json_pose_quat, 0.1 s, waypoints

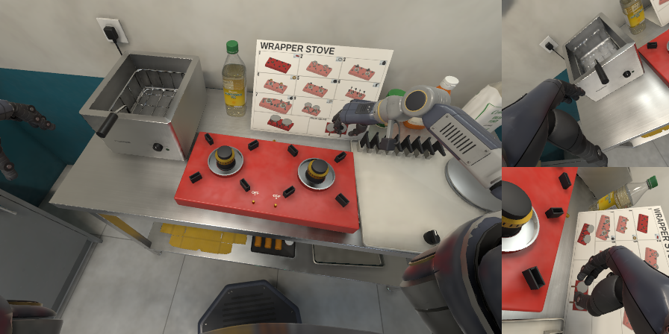R 542 -358 124, 25 -17 -95, 58 81 1, 17, tips 15 31 124, 24 63 125, 6 63 125, -10 40 66, -21 40 59. L 421 380 312, 0 0 -100, -98 20 0, 96, tips 15 12 123, 21 -106 124, 4 -106 125, -13 -107 122, -28 -104 102. Base. Head -7 57. Camera 102 -8 665, 54 -7 -84, -12 -99 0
{"right": {"position": [0.542, -0.358, 0.124], "rotation": [0.147, 0.302, 0.941, -0.044], "gripper": 0.017, "thumb": [0.015, 0.031, 0.124], "index": [0.024, 0.063, 0.125], "middle": [0.006, 0.063, 0.125], "ring": [-0.010, 0.040, 0.066], "little": [-0.021, 0.040, 0.059]}, "left": {"position": [0.421, 0.380, 0.312], "rotation": [0.001, 0.633, -0.774, -0.001], "gripper": 0.096, "thumb": [0.015, 0.012, 0.123], "index": [0.021, -0.106, 0.124], "middle": [0.004, -0.106, 0.125], "ring": [-0.013, -0.107, 0.122], "little": [-0.028, -0.104, 0.102]}, "base": [0.000, 0.000, 0.000], "head": [-0.121, 1.000]}

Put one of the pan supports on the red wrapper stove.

{"right": {"position": [0.550, -0.440, 0.108], "rotation": [0.198, 0.144, 0.969, -0.029], "gripper": 0.018, "thumb": [0.015, 0.030, 0.124], "ring": [-0.011, 0.040, 0.066], "little": [-0.021, 0.040, 0.058]}, "left": {"rotation": [-0.002, 0.636, -0.772, -0.001]}, "head": [-0.116, 0.994]}
